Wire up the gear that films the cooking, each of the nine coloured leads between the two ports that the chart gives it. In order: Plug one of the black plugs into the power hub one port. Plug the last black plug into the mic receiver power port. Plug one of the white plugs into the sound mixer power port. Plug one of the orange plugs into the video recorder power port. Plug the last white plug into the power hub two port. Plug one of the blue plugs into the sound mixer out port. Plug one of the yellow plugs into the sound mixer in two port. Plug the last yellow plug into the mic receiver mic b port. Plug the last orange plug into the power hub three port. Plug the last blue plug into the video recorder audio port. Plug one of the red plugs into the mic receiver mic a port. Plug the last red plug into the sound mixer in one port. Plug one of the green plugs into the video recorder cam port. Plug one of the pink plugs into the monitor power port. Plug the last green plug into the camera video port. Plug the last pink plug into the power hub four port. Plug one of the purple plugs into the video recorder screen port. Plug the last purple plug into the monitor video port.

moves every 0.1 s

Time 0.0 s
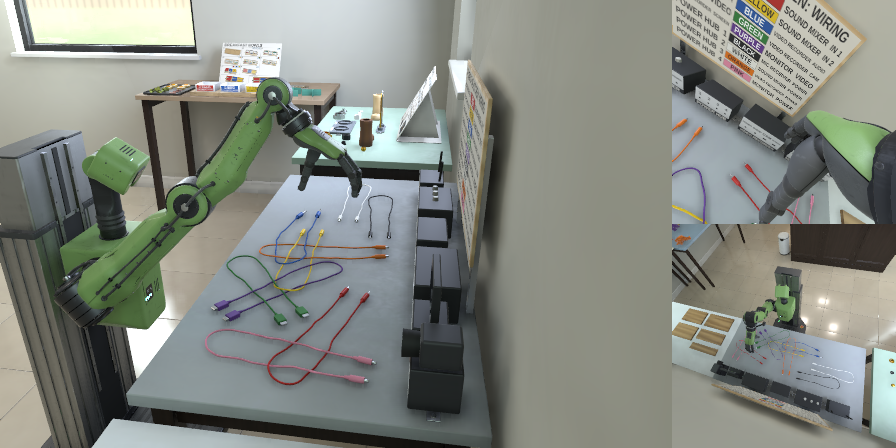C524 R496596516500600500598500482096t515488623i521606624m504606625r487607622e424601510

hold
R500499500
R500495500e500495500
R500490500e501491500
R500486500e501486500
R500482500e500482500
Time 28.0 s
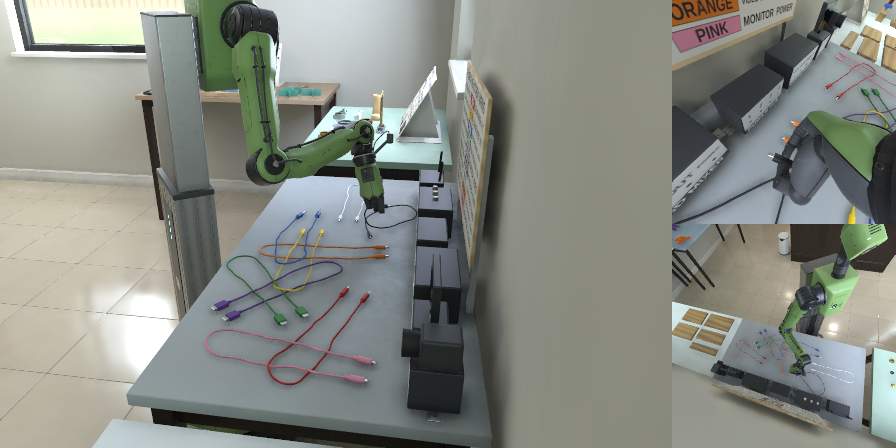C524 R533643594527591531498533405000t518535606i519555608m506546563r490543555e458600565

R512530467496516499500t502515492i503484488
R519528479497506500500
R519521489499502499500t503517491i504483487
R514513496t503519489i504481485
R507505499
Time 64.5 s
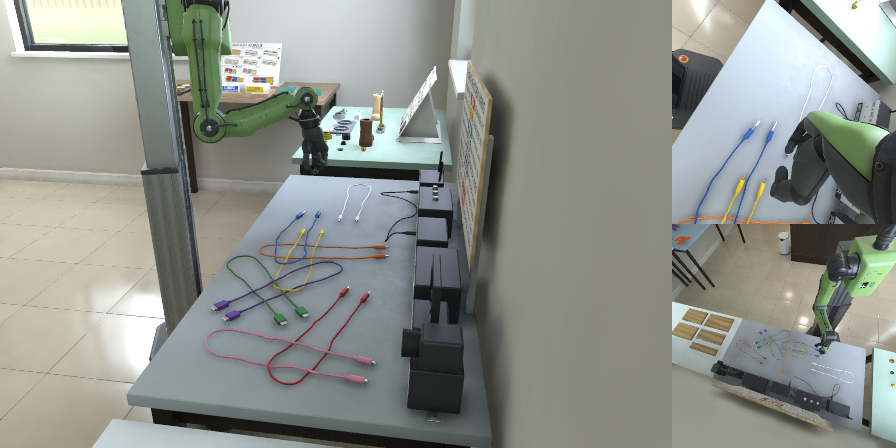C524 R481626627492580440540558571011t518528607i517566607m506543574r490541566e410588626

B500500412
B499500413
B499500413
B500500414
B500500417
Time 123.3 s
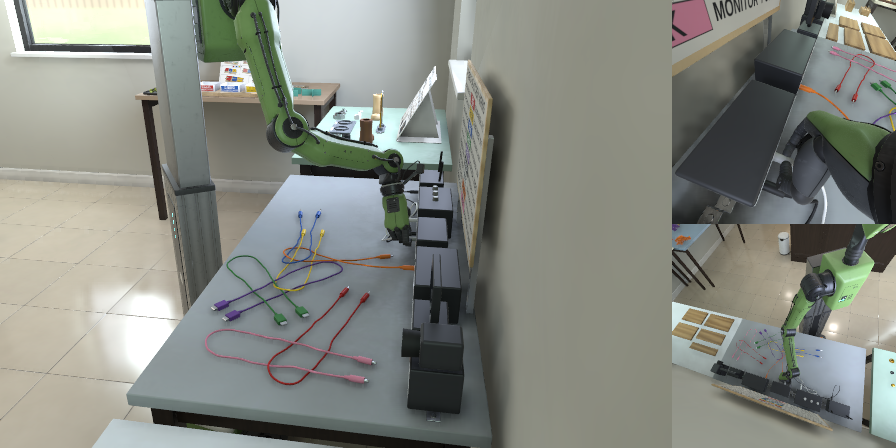C524 R551656574535591522482529406000t515537606i518557608m506545563r490543556e471580574

hold
R503498501
R499499500t505513494i503485490
R498499499500500498500t502505498i501494497
R498498499t499499500i499501500
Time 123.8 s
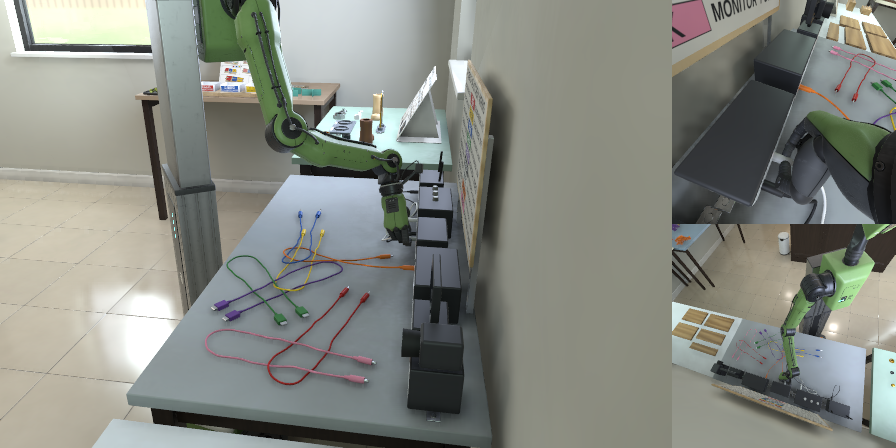C524 R550656574536591522482530406000t516536606i519557608m506545563r490543556e469580573

R495491498499500498500t499498500i499502500
R490482498498498500500t499497500i499503499
R483470502496493501500t500495501i500504500
R480460508495488501500t501496501i499505500m500499505r500498504
R486453516495480501500t502497500m500498507r500499505
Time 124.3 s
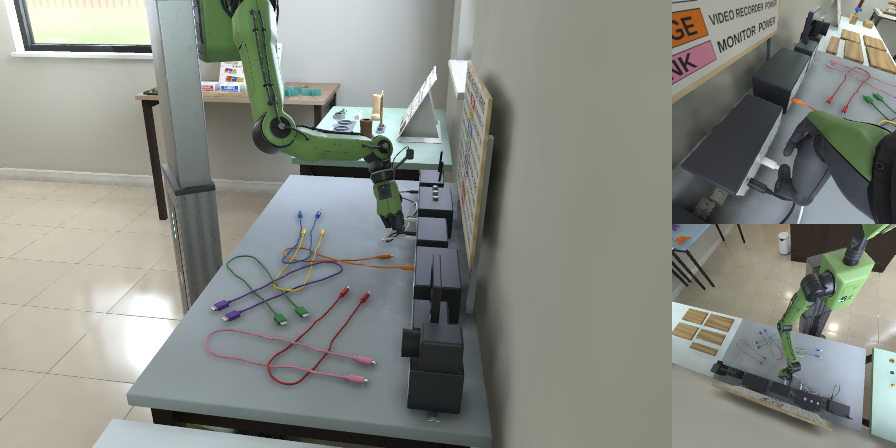C524 R544644575535591521491525404007t515531607i518562608m506545564r490542556e462578565

R498452521494473501500m500499508r500499505
R518465520495474500500m500500506r500499506
R534483516496478499500m500500505r500499505
R536496511498485499500m500500502r500499504
R527500506499491499500m500500502
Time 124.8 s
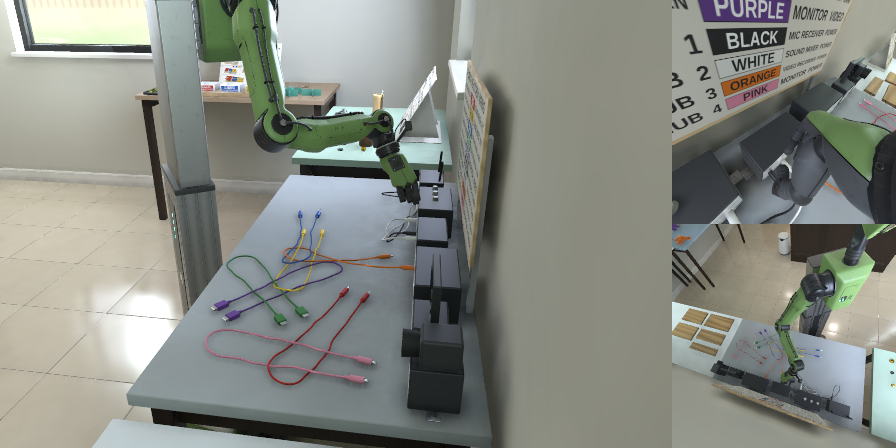C524 R553630583526593525529517406008t517530606i518564608m506543573r490540565e466577563

R513500502
R504499501
hold
hold
hold
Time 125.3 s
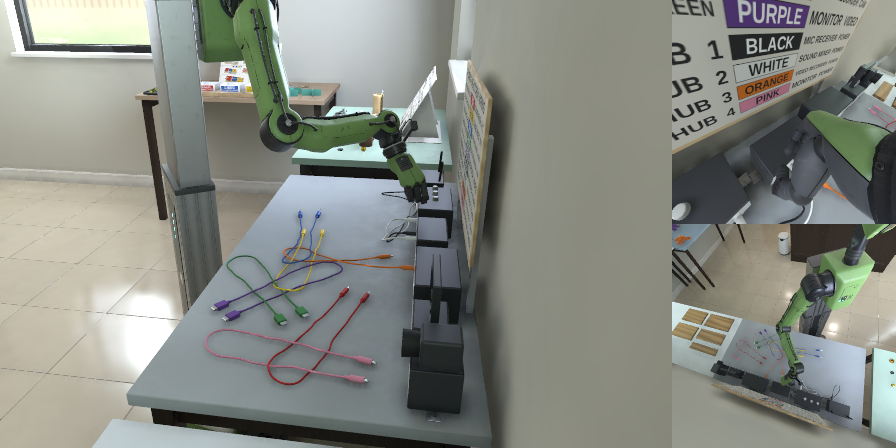C524 R557630584526593526532517407008t517530606i518564608m506543574r490540566e468577565

B496500494
B490500484
B482500470
R497499498 B474501458
R497499498 B467502447
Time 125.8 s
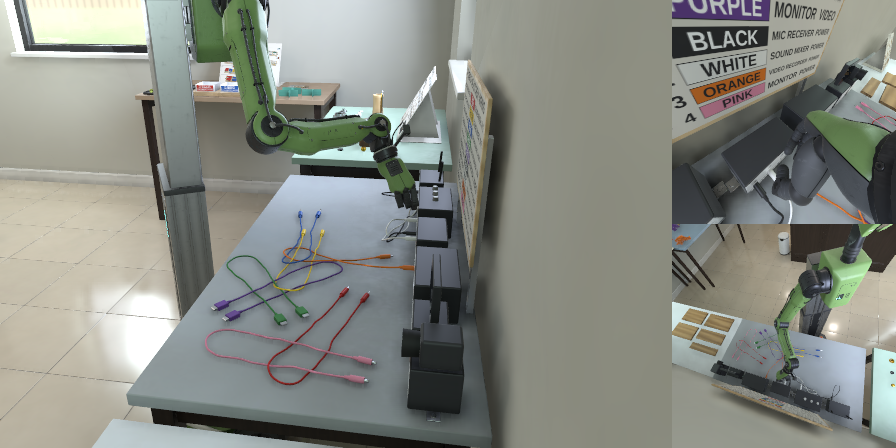C524 R547630571527593524525517405008t517530606i518564608m506543574r490540566e456577558

R497499498 B462502439
B458503433
B454503426
B452503422
R498499500 B450504420
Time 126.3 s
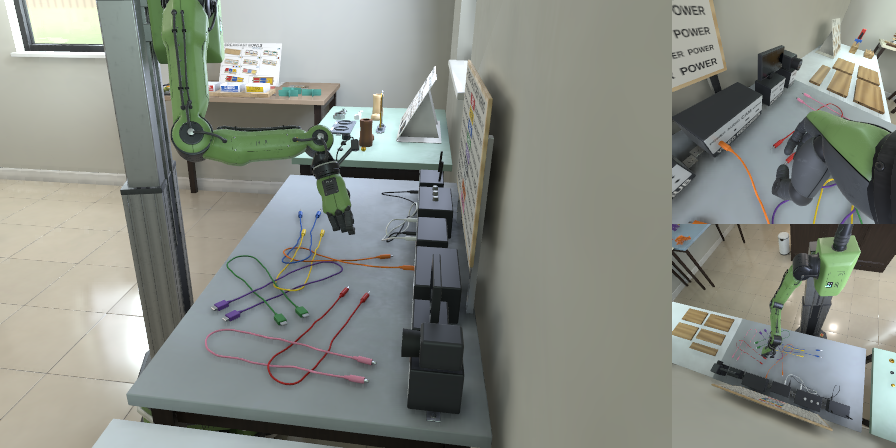C524 R505630534533593516501517401008t517530606i518564608m506543574r490540566e414577544

B450504418
B451504421
B454503427
B458503433
R502500501 B463502440
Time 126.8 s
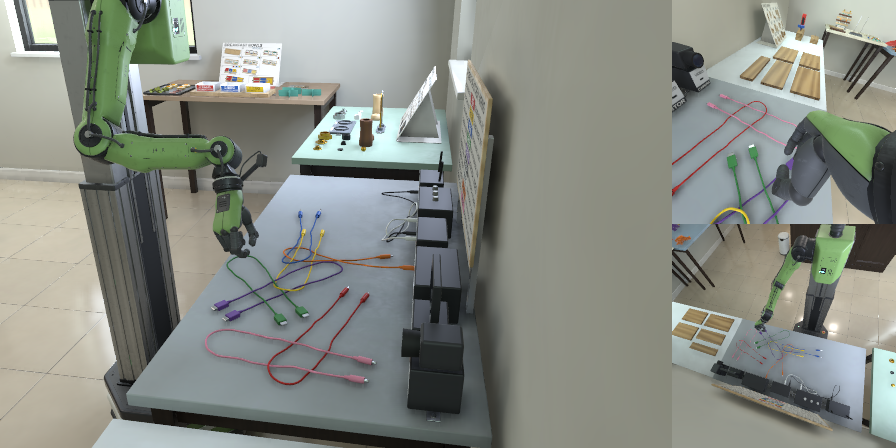C524 R449630506536593506473517405008t517530606i518564608m506543574r490540566e365577541

B469502449
B475501461
B482501472
R503500500 B490501485
hold
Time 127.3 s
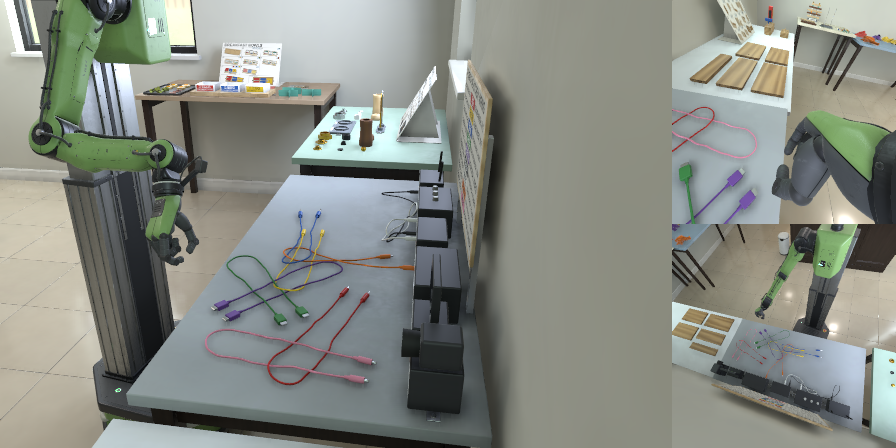C524 R421630499537593502461517409008t517530606i518564608m506543574r490540566e342577545

hold
hold
R500500500
hold
hold
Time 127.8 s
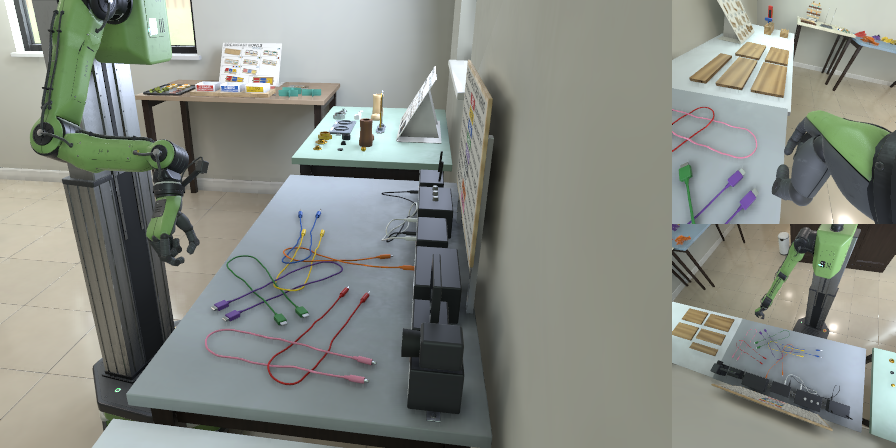C524 R421630499537593502461517409008t517530606i518564608m506543574r490540566e343577545

hold
hold
R500502500 B500500500
R500507500e500508500
R500516500e500517500
